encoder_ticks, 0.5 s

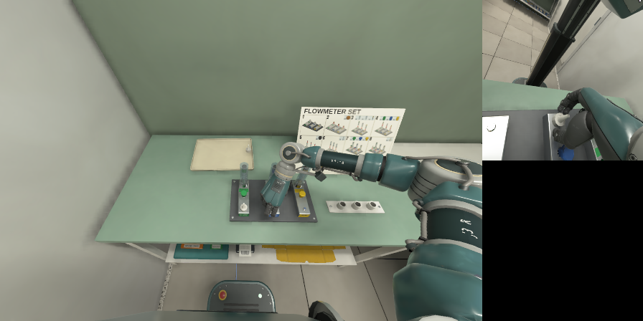R joints 78 47 -102 101 -65 76 79, 385 -120 909, -1 -1 -100, -84 54 0, 34, tips 14 23 124, 24 71 125, 6 72 125, -10 41 64, -21 38 58. Torso joints 767. Base. Camera 131 -3 1484, 64 1 -77, 2 -100 0
2932,2586,890,3201,1311,2913,2945,34,14,23,124,24,71,125,6,72,125,-10,41,64,-21,38,58,767,0,0,2048

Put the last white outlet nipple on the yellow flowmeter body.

2967,2603,909,3231,1335,2946,2970,34,15,22,124,24,72,125,6,72,125,-10,41,66,-21,39,59,767,0,0,2048
